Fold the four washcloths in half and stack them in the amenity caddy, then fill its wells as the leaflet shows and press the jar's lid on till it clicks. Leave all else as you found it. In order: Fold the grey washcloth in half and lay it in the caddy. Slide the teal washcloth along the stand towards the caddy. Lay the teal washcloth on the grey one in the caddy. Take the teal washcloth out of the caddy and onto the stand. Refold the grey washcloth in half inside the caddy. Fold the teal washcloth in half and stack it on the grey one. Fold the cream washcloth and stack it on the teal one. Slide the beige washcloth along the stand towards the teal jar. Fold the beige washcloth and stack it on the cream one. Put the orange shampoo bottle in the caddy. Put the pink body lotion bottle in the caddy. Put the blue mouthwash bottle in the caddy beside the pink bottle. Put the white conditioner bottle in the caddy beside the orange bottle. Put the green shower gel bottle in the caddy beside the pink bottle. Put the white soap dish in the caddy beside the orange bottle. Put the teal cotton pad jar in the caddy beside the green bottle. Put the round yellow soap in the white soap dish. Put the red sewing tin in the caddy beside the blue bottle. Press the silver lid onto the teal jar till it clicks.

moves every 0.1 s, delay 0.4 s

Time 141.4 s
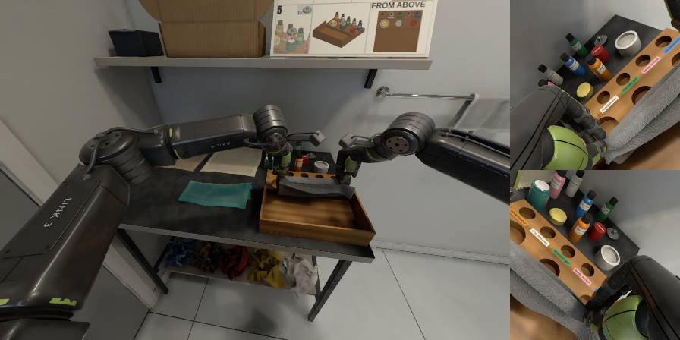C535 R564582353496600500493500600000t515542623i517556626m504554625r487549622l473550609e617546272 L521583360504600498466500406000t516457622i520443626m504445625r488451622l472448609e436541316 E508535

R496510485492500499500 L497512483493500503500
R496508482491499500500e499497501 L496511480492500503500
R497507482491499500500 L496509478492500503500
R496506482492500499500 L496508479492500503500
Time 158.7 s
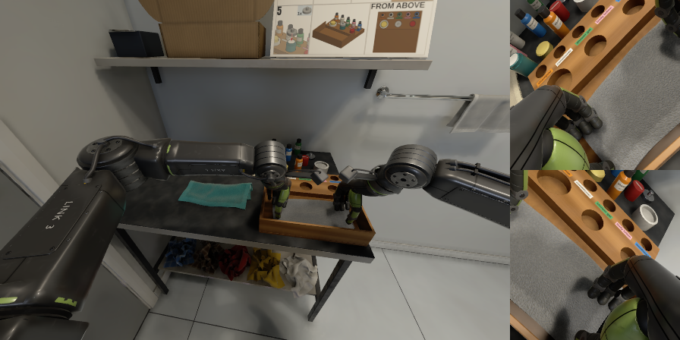C535 R562595331496598482492517598041t515518624i521575625m504575625r487574622l472576609e623549264 L518598338498598483466483408041t515481624i521425625m504425625r487426622l473425609e433543317 E508535

R498482502506500500500e501493497 L498480501505500498500
R498479502507501500500e501491496 L498477502506500498500
R499478503507501500500 L497476503507500498500
R499481503507500500500 L497478503507500497500
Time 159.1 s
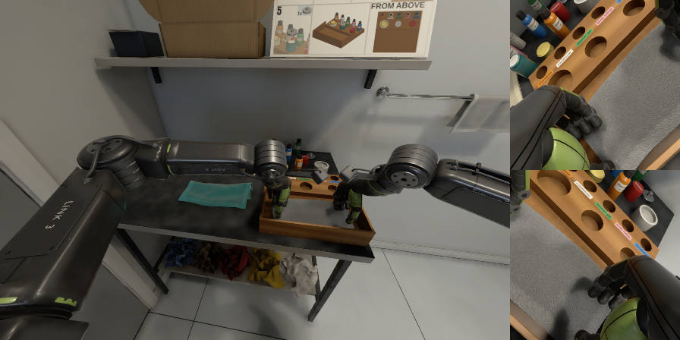C535 R562593331496599484492515598040t515519624i521575625m504575625r488575622l472577609e623549264 L518596338499599484466485407040t515481624i521425625m504426625r487425622l473423609e432542316 E508535

R498485502506500500500 L498482502506500497500
R498490501504500500500 L499489501504500498500
R499494501503500500500 L499494500
hold
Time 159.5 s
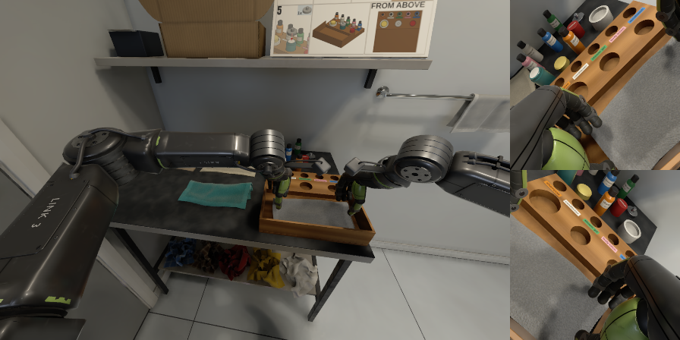C535 R562585333496600494493506600040t515519624i521575625m504575625r488575622l472577609e624545262 L518586340502600494466495406040t515481624i521425625m504426625r487425622l473423609e430537315 E508535

R499499499500500500500
hold
R497499499t500501500r500499500l500499500 L497499500t500499500r500502500l500502500
R488498502t500506499i500497500m500499500 L488498502t500493499i500503500m500501500
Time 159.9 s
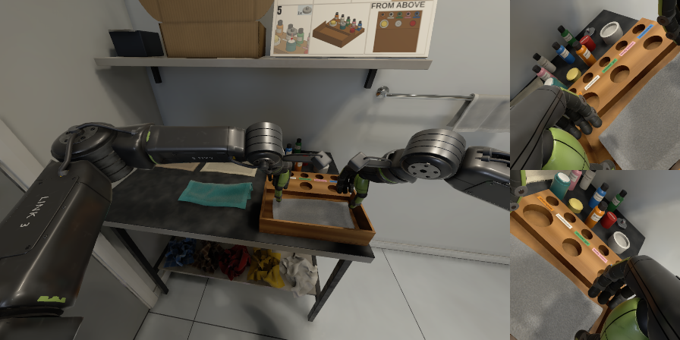C535 R562581334496600500493500600040t515519624i521575625m504575625r488575622l472577609e624545261 L518582341504600499465500406040t515481624i521425625m504426625r487425622l473423609e429536315 E508535

R477498504501500500500t500504500i500496500m500496500r500496500l500496500 L477497504501500500500t500495500i500504500m500504500r500505500l500504500
R464497507t500508499m500498500r500497500 L464496506t500496500i500505500m500504500l500504500
R455496509501500500500t500501500i500497500m500496500r500497500l500497500 L456495508501500500500t500498500i500505500m500504500r500504500l500504500
R451497510t500506499i500496499m500498499e472490535 L452496509t500497500i500502500m500501500
R451498510501500500500t500498501i500501500m501500500e470490533 L452497509501500499500t501487497i500506499m500503499
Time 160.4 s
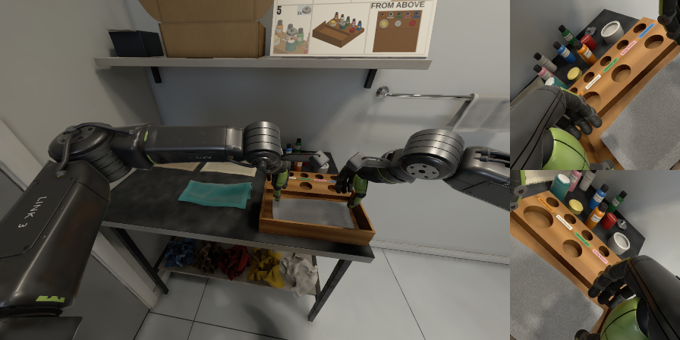C535 R558581335496600500493500600037t515522624i521573625m504574625r488574622l472576609e621545265 L514582341504600499465500406036t515477624i521427625m504426625r487427622l473425609e424536314 E508535

R451498510t500506499i500497500m500499500e466493533 L451498509t500497500i500502500m500501500
R450499509t500497501i500501501e462494532 L451499509t501490497i500507498m500504499
R449499510e459494530 L450500509t499507502i500498501m500500501
R449500510e457495527 L450500508
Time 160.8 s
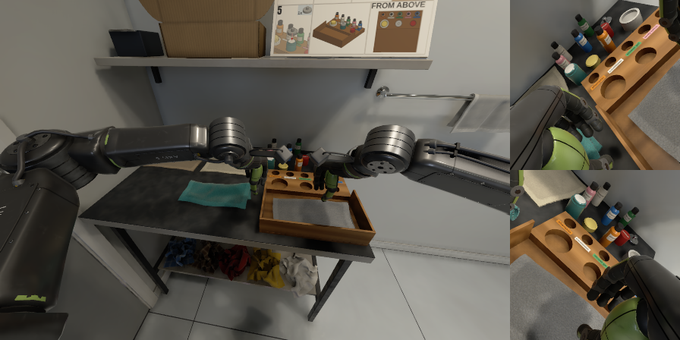C535 R540581339496600501493499600027t515527623i521569625m504570625r488571622l472573609e610541280 L496581345505600500466502406028t515474624i521432625m504430625r487431622l473429609e407539306 E508535

R451500509e457496523 L451500508t499508502i500496501m500499501
R453500509t500499500 L454500509
R456500508 L457500509
R459503508 L460503508
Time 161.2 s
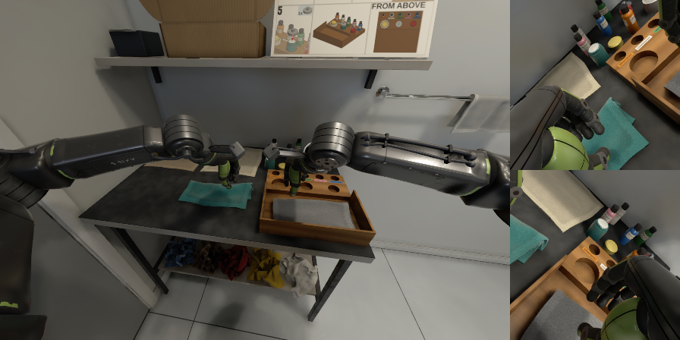C535 R519581343496600501493499600029t515525624i521569626m504570625r488570622l472573609e592539293 L475581349505600500466502406020t515469623i521435625m504433625r487431622l473429609e391543295 E508535

R463511508 L464512507
R467521508 L468521508
R478529506e478513506 L478529506
R489531503 L489531504
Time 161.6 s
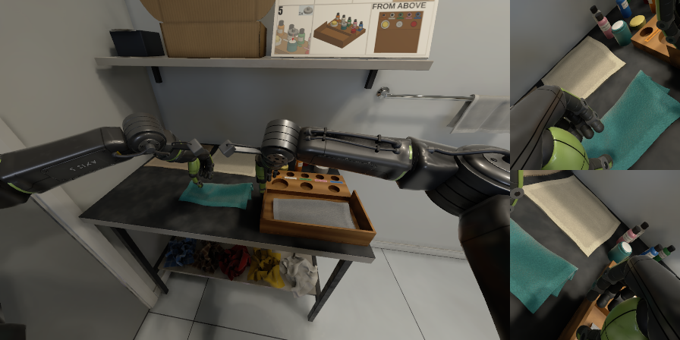C535 R498581347496600501493499600030t515524624i521569626m504570625r488570622l472573609e574538300 L455582353505600500466502406027t515474625i521433625m504432625r487431622l473429609e381547284 E508535

R497526501 L497526501e498505497
R501519500 L500518500e499500498
R501509499 L501508499
hold
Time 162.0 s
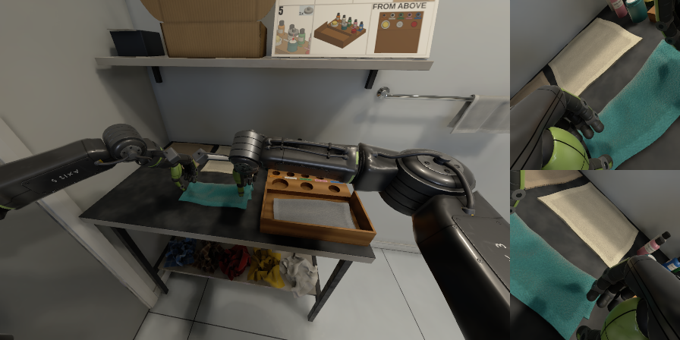C535 R486592351496600501493499600030t515524624i521569626m504570625r488570622l472573609e564544303 L443593356505600500466502406027t515474625i521433625m504432625r487431622l473429609e378552279 E508535

hold
R501499499 L501499499
hold
hold
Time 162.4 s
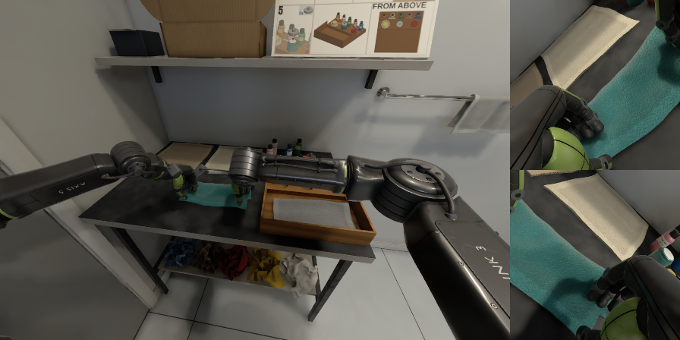C535 R486599351496600501493498600030t515524624i521569626m504570625r488570622l472573609e564547303 L442599356505600500465502406027t515474625i521433625m504432625r487431622l473429609e377551278 E508535

R502499499 L502499499
R503499499 L503499499
hold
hold
hold
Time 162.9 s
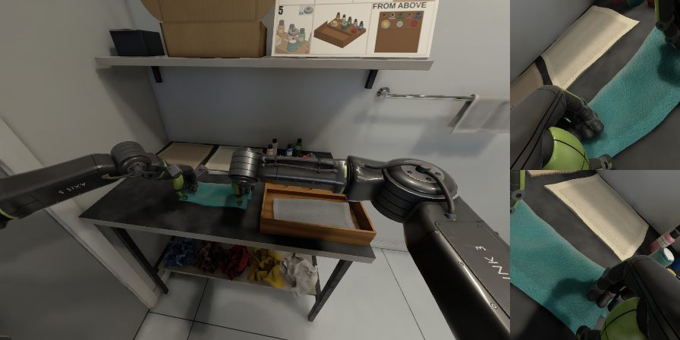C535 R486599351496600501493498600030t515524624i521569626m504570625r488570622l472573609e564547303 L443599356505600500466502406027t515474625i521433625m504432625r487431622l473429609e378551279 E508535

R500507499502500500500 L500506499503499499500
R500514499504500500500 L500513498505499499500
R500515499 L500514498504500499500
R500510499 L501510499
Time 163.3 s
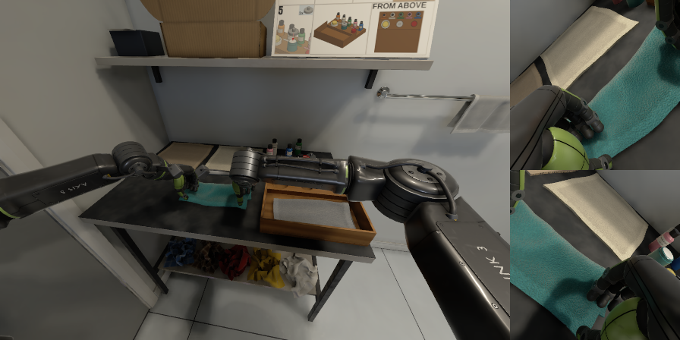C535 R486599351496600501493498600030t515524624i521569626m504570625r488570622l472573609e564547303 L443599356505600500466502406027t515474625i521433625m504432625r487431622l473429609e378551279 E508535

R501507499 L501506500
R501505499 L501505499
Ri500501500m500501501
hold
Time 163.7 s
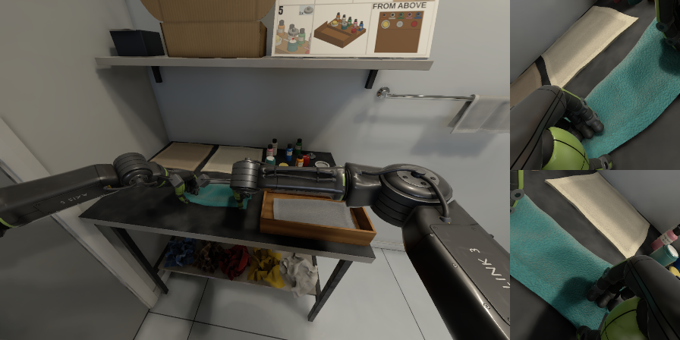C535 R486604351496600505493495600030t515524624i521569626m504569625r488570622l472573609e564550304 L443605356507600505466507406027t515474625i521433625m504432625r487431622l473429609e377554277 E508535

Li500499500
hold
Rr500496500l500496500 Lt500498500r500504500l500504500
Rt501510498i500496499m500499500r500494500l500494500 Lt501493499i500502500m500501500r500506500l500506500
Rt501519495i500491498m500496499 Lt500496500i500503500m500504500r500504500l500504500
Rt503528490i499485496m500493498 Li500504500
Rt502524491i499485496m500492498r500498500l500498500 Lt500494499m500502500r500503500l500502500
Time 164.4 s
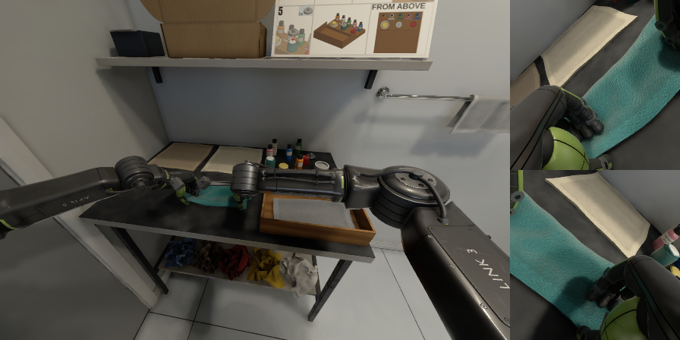C535 R486605352495600506493494600030t515524624i521569625m504569625r488570622l472572609e564551304 L443606357507600506466508406027t515474625i521433625m504432625r487432622l473430609e377554278 E508535

R501502497i499488496m500493498r500497500l500497500 L500501498t502482494i500509497m500505498r500504500l500503500
Ri500489497m500494499r500497500l500497500 Lt503472489i499514495m500508497r500504500l500503500
Rt501512495i500487496m500495499r500497500l500496500 Lt503475489i499514495m501509497l500502500
Ri500486496m500495500r500497500 Lt502484493r500503500
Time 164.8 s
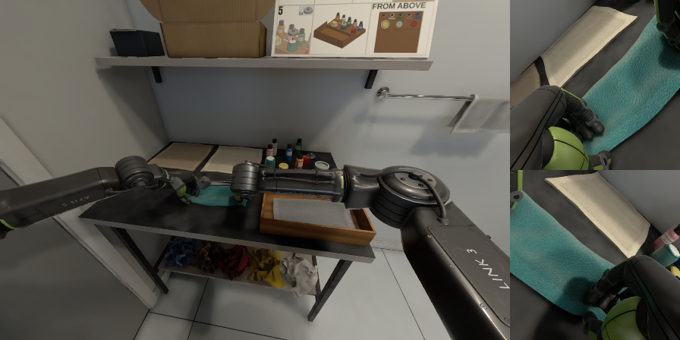C535 R486605352495600506493494600003t517545618i520562624m504564623r488564622l472567609e564551304 L443606357507600506466508406019t515469624i521435625m504434625r487435622l473434609e377554277 E508535

Rt501513494i500485495m501495499r500497500l500497500 Li500511496l500502500
Rt501514494m501494499r500497500l500498500 Lt502486493i500512496m500504499r500503500l500502500
Ri499484495l500497500 Li499513496m500505499r500504499l500502500
Rt501515493r500498500 Lt502486493i499513496l500502500
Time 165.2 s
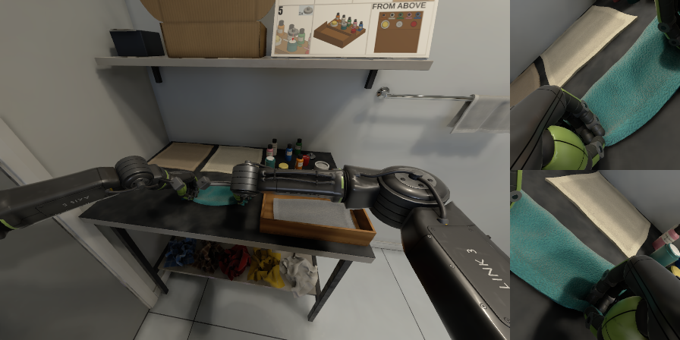C535 R486605351495600505493494600001t517546619i521562624m504561623r488561622l472562609e564551304 L443606357507600506466508406000t516452619i521440624m504441623r487439622l472438609e377554277 E508535

Ri499483495m500494498 Lt502485493i499514496m500506499l500502500
Rt501516492i500483494m500494498r500498500l500499500 Lm500506498r500503500l500502500
Rm500494498l500499500 Lt502485493i499514495r500504500l500502500
Rt501517492i499482494m500493498l500498500 Lt501487493i499515494m500506498r500504500l500502500
Rr500499500 Ll500502500
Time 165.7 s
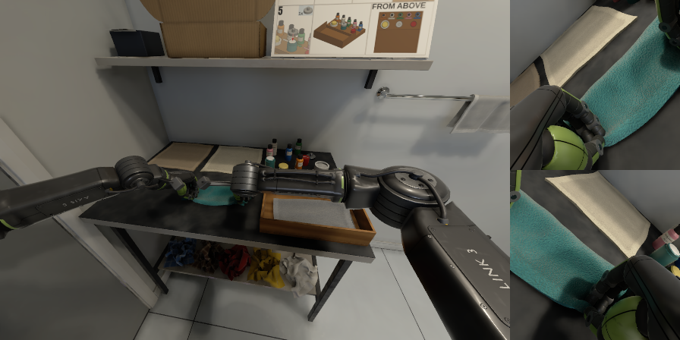C535 R486605351495600505493494600000t517546620i520562625m505560624r488557622l473559609e564551304 L443606357507600506466508406000t517451619i521441624m504441624r487441622l472440609e377554277 E508535

R500502498t501518492
R500500497t501519491i500481493m500493497r500498500l500499500 L500499499498499501500t502486493i500516494r501503499
R501497497l500499500 L500496499497500501500
R501491498499500500500m500492497 L500490500497500501500m501505498l500501500
R501485501498500500500l500499500 L501484501498500501500m501505498r500503499
